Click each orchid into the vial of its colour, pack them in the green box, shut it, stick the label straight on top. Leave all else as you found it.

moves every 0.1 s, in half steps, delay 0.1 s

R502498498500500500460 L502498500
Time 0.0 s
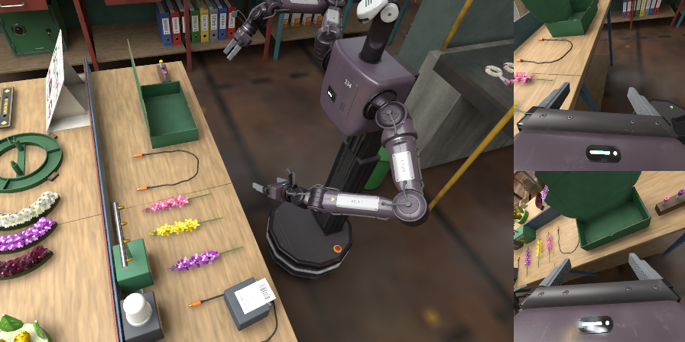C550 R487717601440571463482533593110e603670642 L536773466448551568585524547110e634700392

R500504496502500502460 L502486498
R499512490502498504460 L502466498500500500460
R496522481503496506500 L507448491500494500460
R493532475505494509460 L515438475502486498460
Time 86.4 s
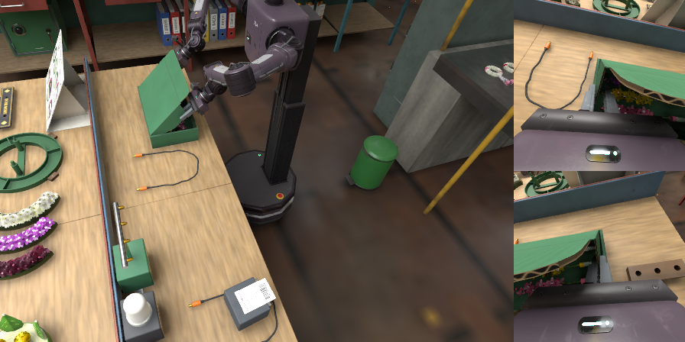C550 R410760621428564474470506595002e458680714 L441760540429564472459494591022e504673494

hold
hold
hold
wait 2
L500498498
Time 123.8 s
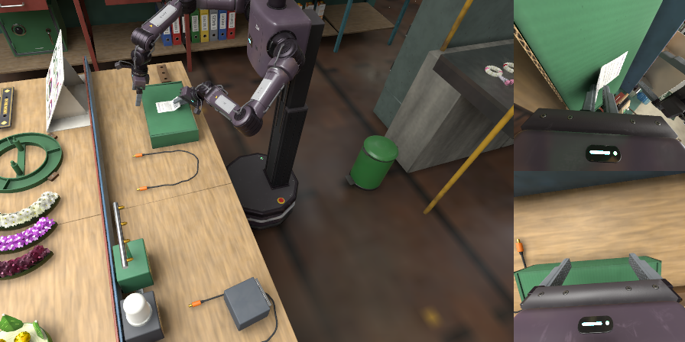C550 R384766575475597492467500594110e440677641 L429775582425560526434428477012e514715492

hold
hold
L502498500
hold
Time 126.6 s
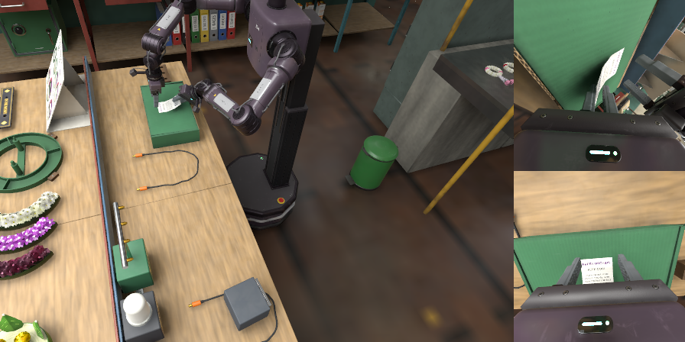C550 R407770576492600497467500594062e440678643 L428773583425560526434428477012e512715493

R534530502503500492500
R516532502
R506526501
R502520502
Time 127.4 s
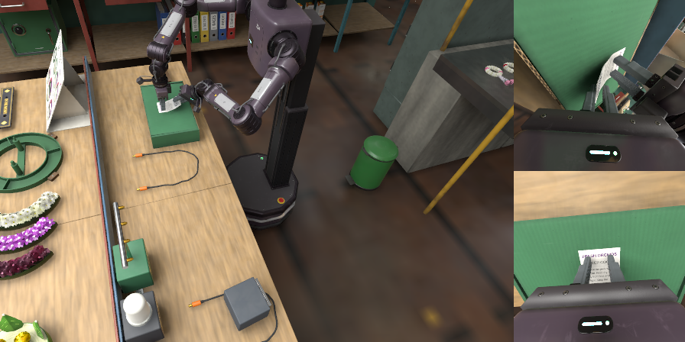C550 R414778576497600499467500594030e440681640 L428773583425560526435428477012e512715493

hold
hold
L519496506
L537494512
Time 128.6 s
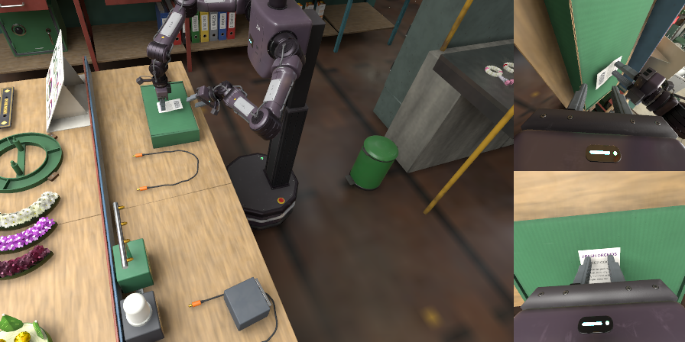C550 R414778576497600499467500594030e440681640 L450764570424560527435428477051e529707480

L535472433
L525482454
L511490475
hold
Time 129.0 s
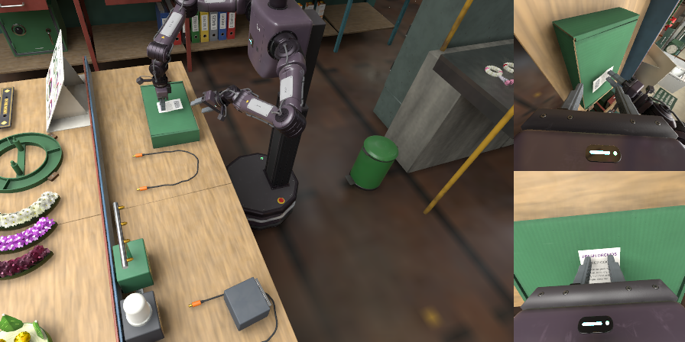C550 R414778576497600499467500594030e440681640 L458759556424559527435428477059e548695473

hold
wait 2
L502500502
hold
hold
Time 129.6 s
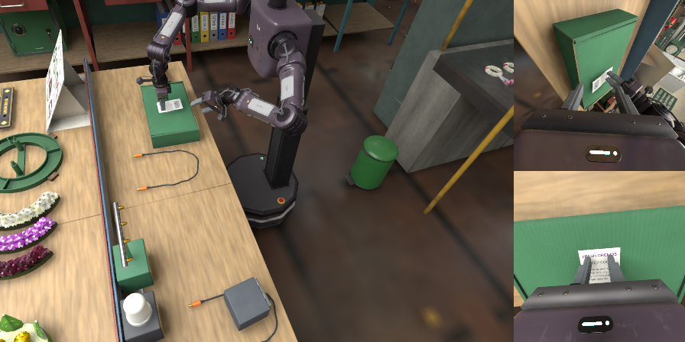C550 R414778576497600499467500594030e440681640 L457758556424559527435428477059e549695473

hold
hold
hold
L498500502
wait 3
R502494502
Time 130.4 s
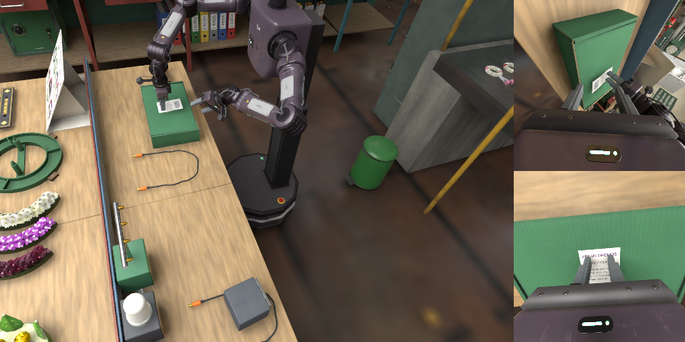C550 R414778576497600499467500594030e440681640 L457759556424559527435428476059e549695473

R506478505
R521472508
R540480516
R544496519
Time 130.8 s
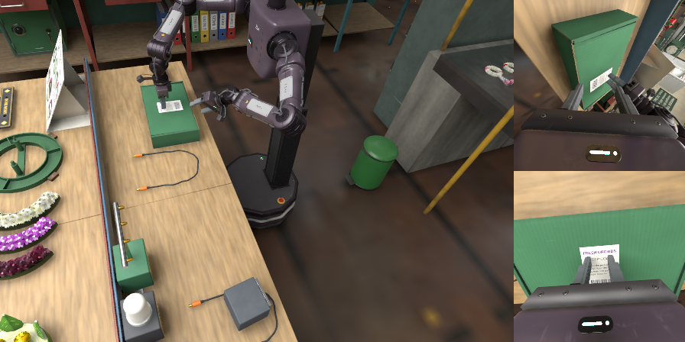C550 R415775576497600499467500594030e440679643 L456759556424560527435428476059e549695473

R533508516
R517518508
R506522503
R502520500
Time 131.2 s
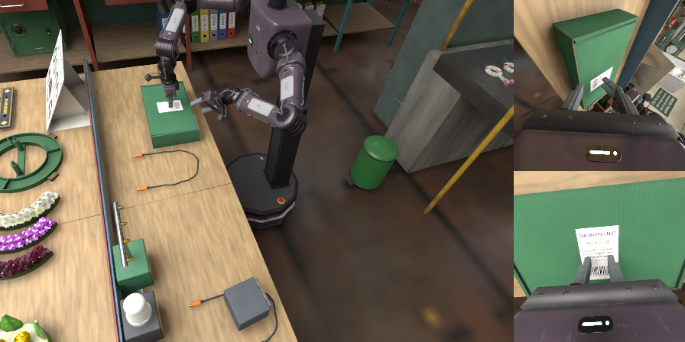C550 R422776579496600499467500594030e439680647 L457759556424560527435428476059e549695473

R502514502
hold
R502506502
R504492502
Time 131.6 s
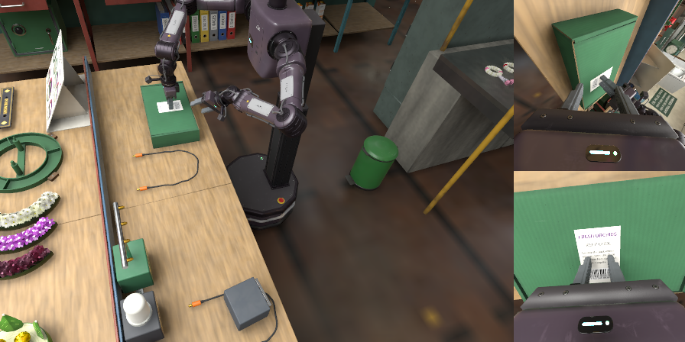C550 R422778579496600499467500594030e439681646 L457758556424559527435428477059e549695473

R508478505
R523474511
R540480516 L504498502
R542496517
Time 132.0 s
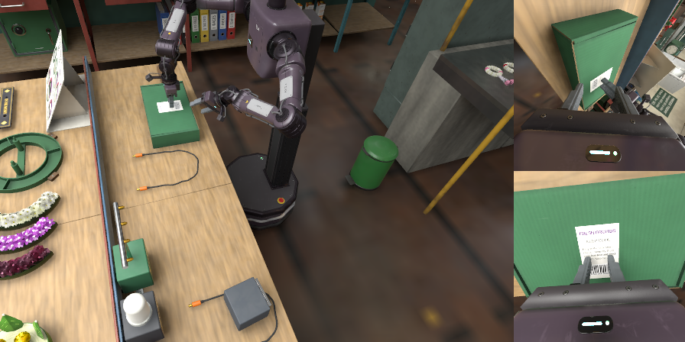C550 R424775579497600499467500594030e439680648 L457759556424560527435428476059e549695473

R535508514
R521518508
R506522505e500508496
R502520502e501506494
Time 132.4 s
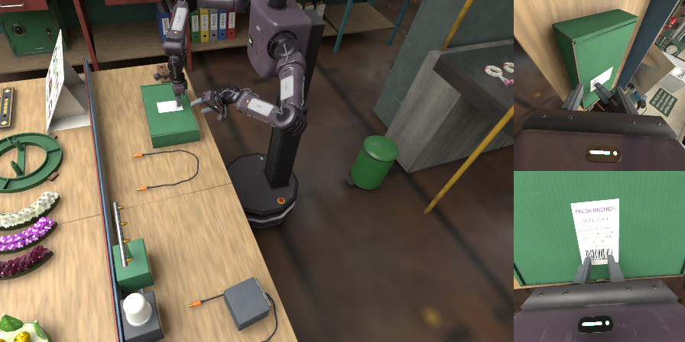C550 R432776582496600499467500594030e439681651 L457759556424560527435428476059e549695473

R502514502e501504494
R502508502
hold
hold
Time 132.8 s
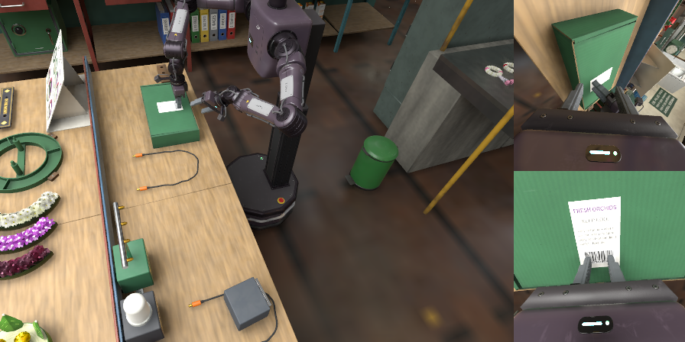C550 R431779582496600499467500594030e439681651 L457758556424559527435428477059e549694473

hold
hold
hold
R502482502
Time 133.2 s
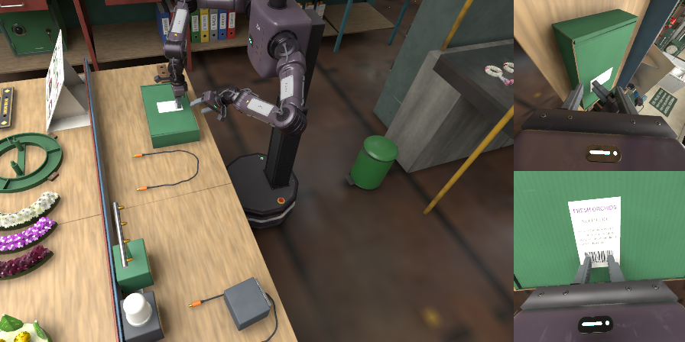C550 R431779582497600499467500594030e439681651 L457759556424560527435428476059e549694473

R503456508498500504540
R497440530495498513500
R494444554492494521500
R493454568487492529500
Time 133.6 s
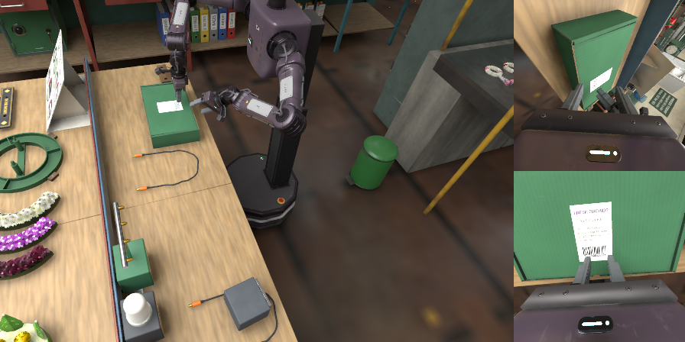C550 R431769586490599496466500594030e439677656 L457759555424559527435428476059e549694473

R490464573487492531500
R490468575487492531500
R488468571487492531500
R490470571487492531500
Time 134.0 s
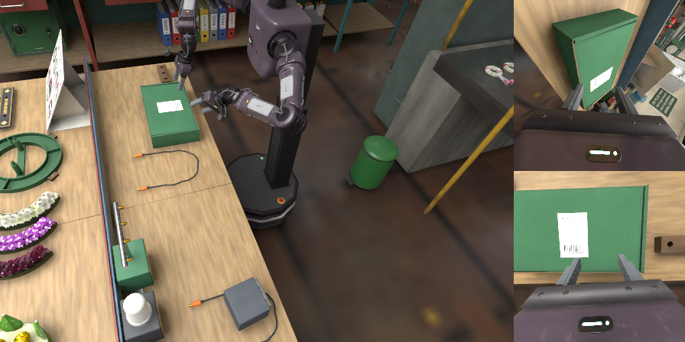C550 R428761602468593484460501591070e444673679 L457759556424560527435428477059e549694473

R493470568489492531500
R496474556491494525500
R496480540492496517500
R498490520
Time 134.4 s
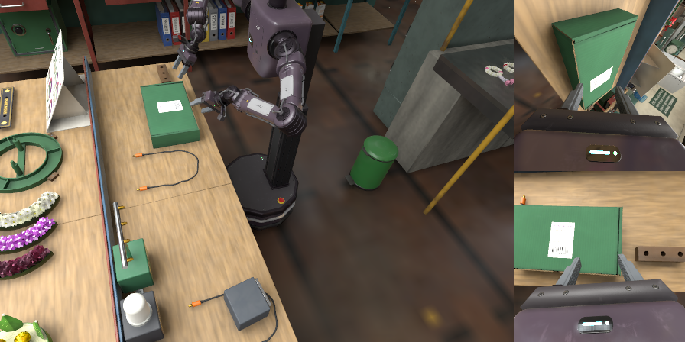C550 R426755615451583475455500589070e459675703 L457759556424560527435428477059e549694473

R502498504500500502500
hold
hold
hold
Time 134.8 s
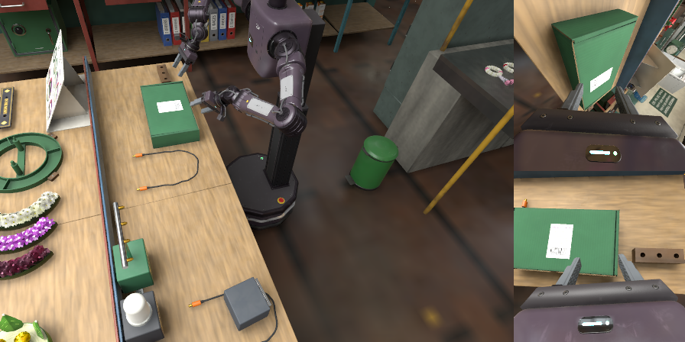C550 R426755616449582474454500589070e463676708 L457759556424560527435428476059e549694473

hold
hold
R502500500
hold
hold
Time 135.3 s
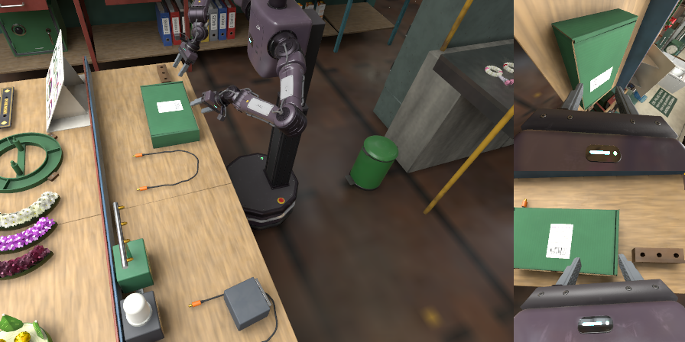C550 R426755617449582474454500589070e463676708 L457759556424560527435428477059e549694473

hold
hold
hold
hold
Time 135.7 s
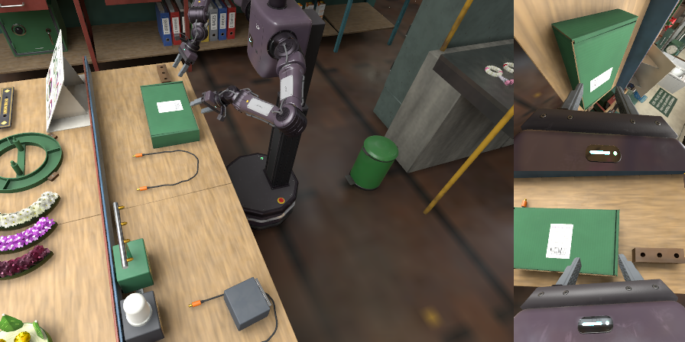C550 R426755617449582474454500589070e463676708 L457759556424560527435428477059e549694473

hold
hold
hold
hold
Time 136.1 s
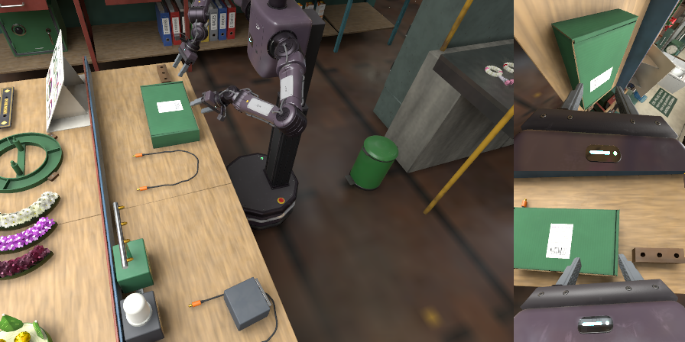C550 R426755617449582474454500589070e463676708 L457759556424560527435428477059e549694473

done
